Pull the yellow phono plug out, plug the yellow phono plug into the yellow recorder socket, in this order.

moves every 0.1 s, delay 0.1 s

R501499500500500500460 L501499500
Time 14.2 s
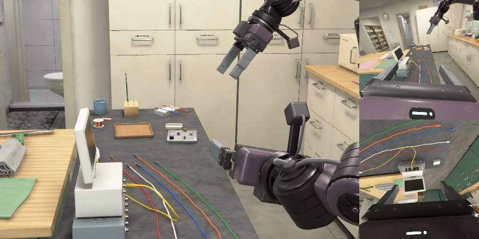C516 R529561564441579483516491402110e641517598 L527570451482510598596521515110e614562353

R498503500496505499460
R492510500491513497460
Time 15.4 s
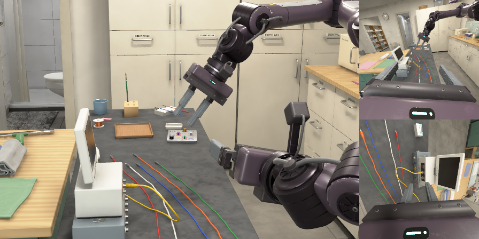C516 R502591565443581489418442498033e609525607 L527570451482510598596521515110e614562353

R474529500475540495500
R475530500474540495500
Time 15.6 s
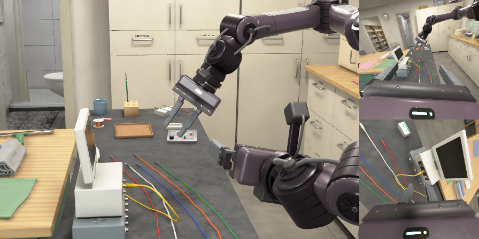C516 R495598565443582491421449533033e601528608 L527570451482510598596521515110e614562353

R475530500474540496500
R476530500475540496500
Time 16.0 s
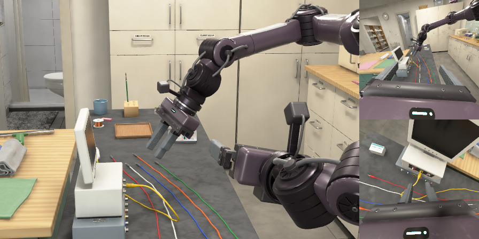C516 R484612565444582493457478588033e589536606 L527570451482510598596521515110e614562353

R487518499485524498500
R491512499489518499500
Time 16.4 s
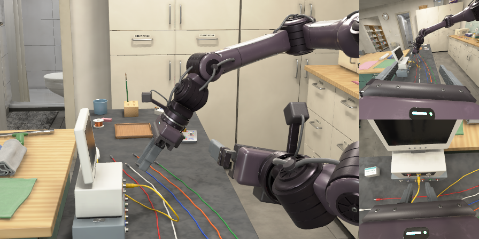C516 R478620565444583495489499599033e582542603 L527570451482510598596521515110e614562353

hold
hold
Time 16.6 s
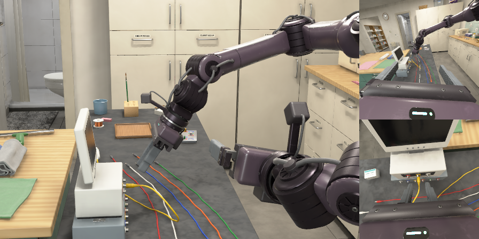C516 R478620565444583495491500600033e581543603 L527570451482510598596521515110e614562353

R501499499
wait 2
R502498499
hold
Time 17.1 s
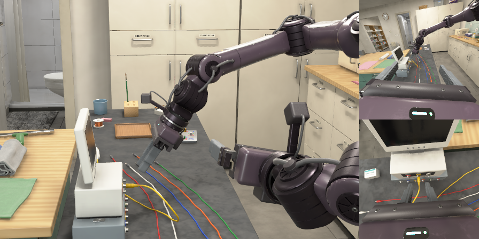C516 R478620565444583495491500600033e581543603 L527570451482510598596521515110e614562353

R501498499
hold
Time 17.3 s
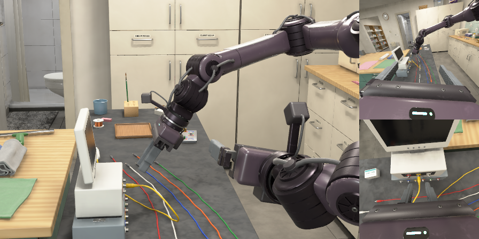C516 R478620565444583495490500600033e581542603 L527570451482510598596521515110e614562353

hold
R494513498500501496500e483506492
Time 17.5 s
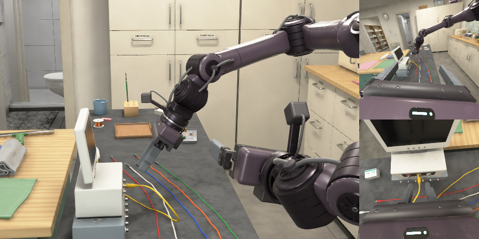C516 R478620565444583495491500600033e581542603 L527570451482510598596521515110e614562353

R487527497500501491500
R483532497501501490500
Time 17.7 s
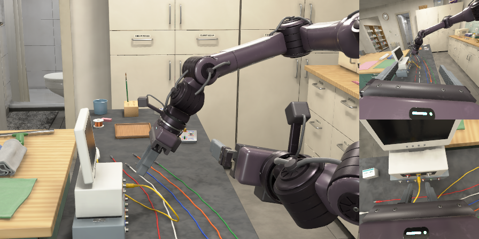C516 R477622565446584495491500600033e579543601 L528570451482510598596521515110e614562353

R487532498501501490500
R494519498
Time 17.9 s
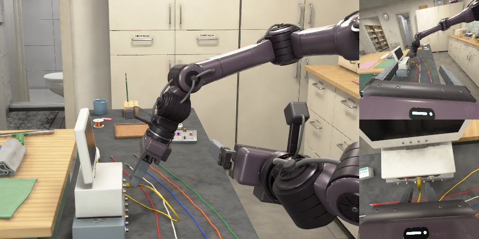C516 R472632564455589496492500600033e571548597 L527570451482510598596521516110e614562353

hold
hold
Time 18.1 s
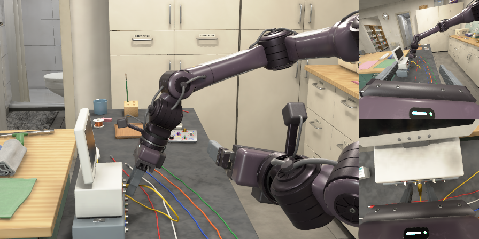C516 R470635563458591496492501600033e567550594 L527570451482510598597521515110e614562353

R503498501500500500468
R501499500
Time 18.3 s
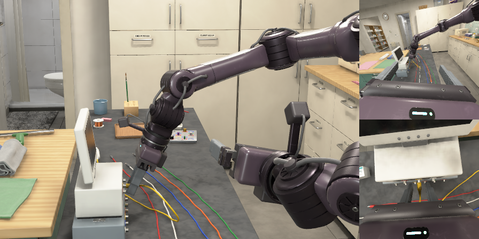C516 R471635564457590496492501600033e567550594 L528570451482510598596521515110e614562353

hold
hold
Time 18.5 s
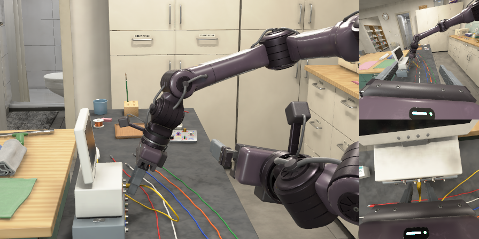C516 R471635564458591496492501600031e567550594 L527570451482510598596521515110e614562353

hold
hold
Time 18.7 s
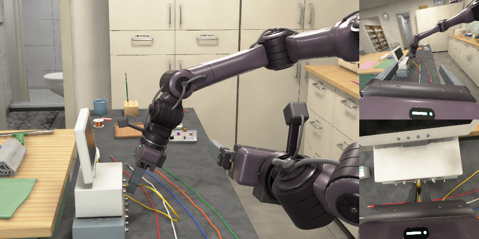C516 R471635564458591496492501600011e567550594 L527570451482510598597521515110e614562353

hold
hold
hold
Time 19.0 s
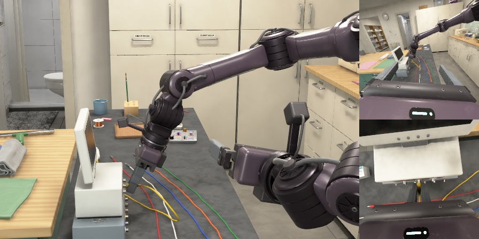C516 R471635564458591496492501600010e567550594 L527570451482510598596521515110e614562353

hold
hold
R502498500
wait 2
R506498500
R511498501501500501500
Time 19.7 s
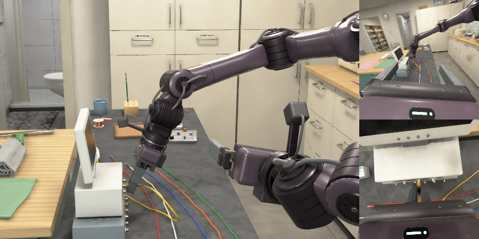C516 R471635564458591496492501600010e567550594 L527570451482510598596521515110e614562353

R517498501
R521499501
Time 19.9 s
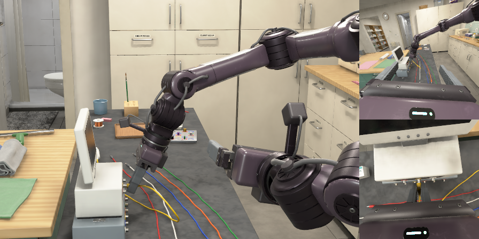C516 R471635564457590496492500600010e568550595 L527570451482510598597521515110e614562353

R520503500
R515511498
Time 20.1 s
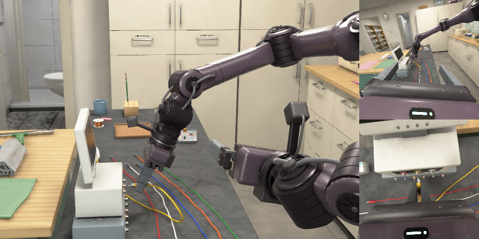C516 R476635564457590497492500600010e571549597 L527570451482510598596521515110e614562353

R510524495
R507534492
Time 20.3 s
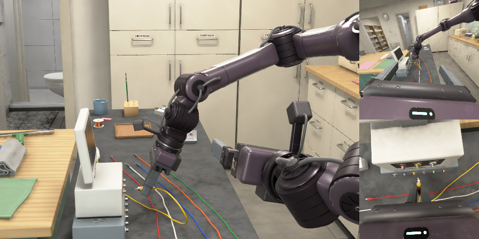C516 R480638564457590497492500600010e573549598 L528570451482510598596521515110e614562353

R502533491
R498525493
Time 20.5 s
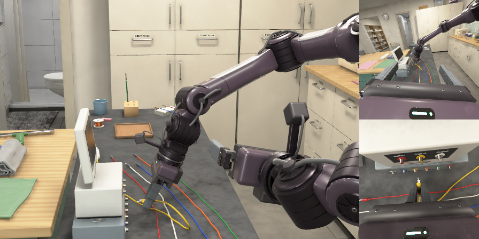C516 R481647562458590497492500600010e572551596 L527570451482510598597521515110e614562353

R495516495
R494509496
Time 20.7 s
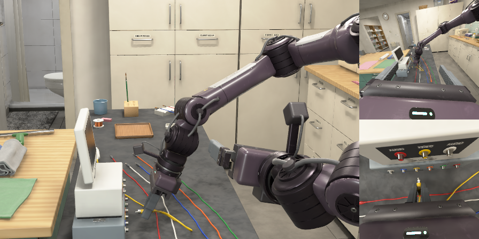C516 R480651561457590497492500600010e570554594 L527570451482510598597521515110e614562353

R496503498
R499500499
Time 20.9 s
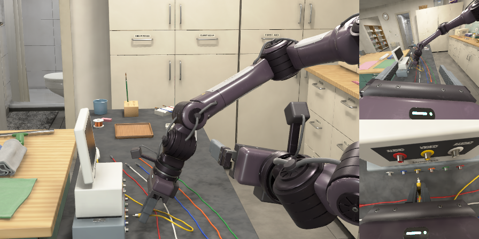C516 R478654560457590497492500600010e569556593 L527570451482510598596521515110e614562353

hold
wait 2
R499499500
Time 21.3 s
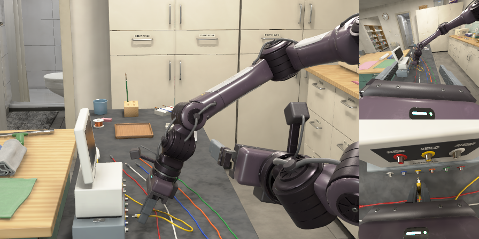C516 R478654560457590497492500600010e568557592 L527570451482510598596521515110e614562353

R496500500500500499500
R495499499
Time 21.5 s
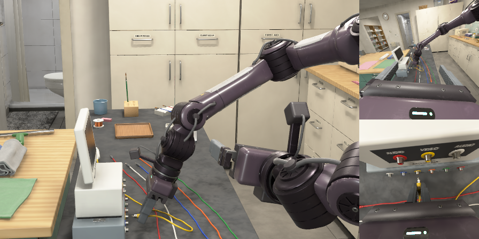C516 R477654560457590497492500600010e568557592 L527570451482510598596521515110e614562353

R495499498
R496499499
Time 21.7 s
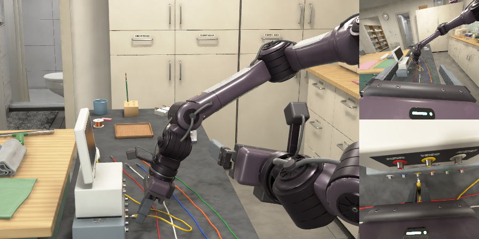C516 R476654560458591497492500600010e567557591 L527570451482510598596521515110e614562353

R496498499
R495499499
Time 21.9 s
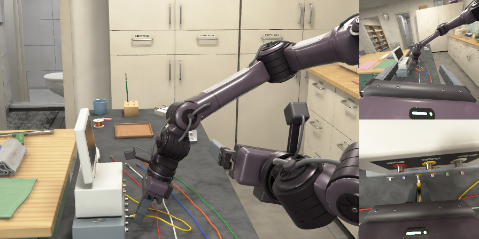C516 R475654560458591497492500600010e566557591 L527570451482510598596521515110e614562353

R495499499
R495498499
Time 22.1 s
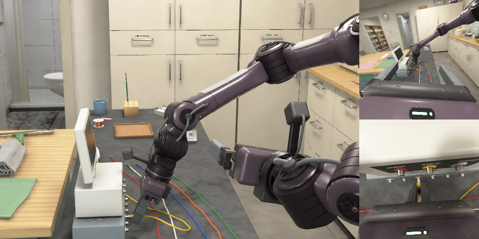C516 R474654560458591497492500600010e565558590 L527570451482510598596521515110e614562353

R493499499
R491499499
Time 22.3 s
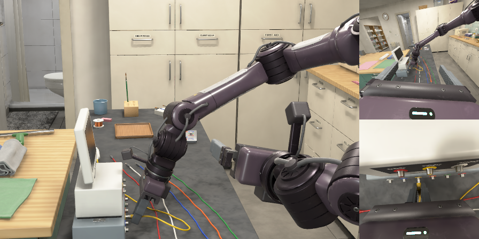C516 R473654560459591497492500600010e565558589 L528570451482510598596521515110e614562353

R490499499
R488499499
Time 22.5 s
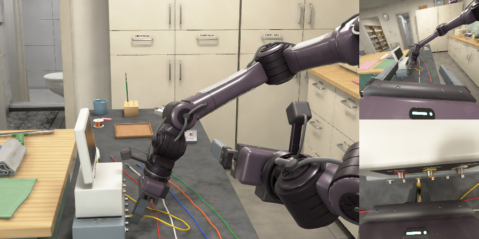C516 R473654560459591497492500600010e564558589 L528570451482510598596521515110e614562353

R489499499
hold
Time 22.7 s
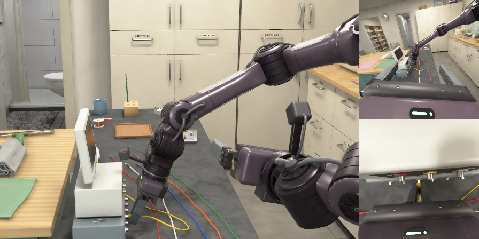C516 R472654560459591497492500600010e563559588 L528570451482510598596521515110e613562353

hold
hold
R497498500
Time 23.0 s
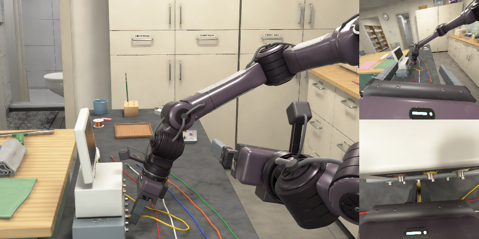C516 R472654560459591497492500600010e563559588 L528570451482510598596521515110e613562353

R503499500
R504499500e503495504
